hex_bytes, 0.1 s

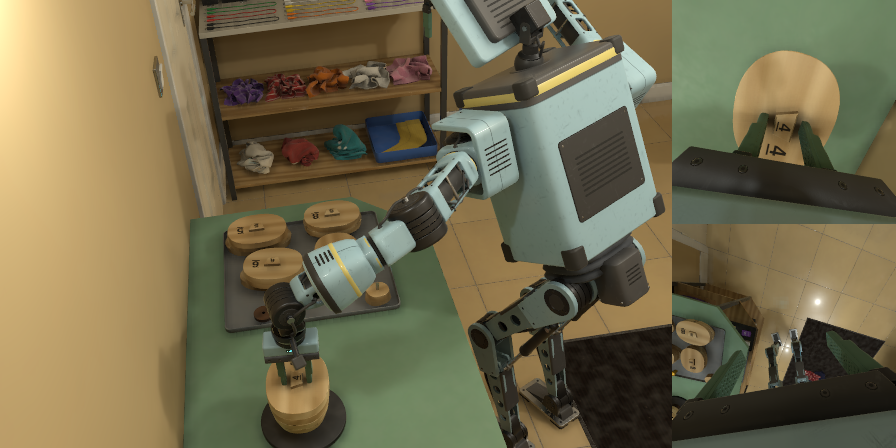R 236 933 2088, 0 100 0, 79 0 61, 110. L -181 1251 1094, 0 100 0, -100 0 -4, 42. Base. Camera 1395, -5 61 79, 100 8 0

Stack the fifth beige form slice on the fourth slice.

8008008008008008000007C180F78D8008008009D6800800800
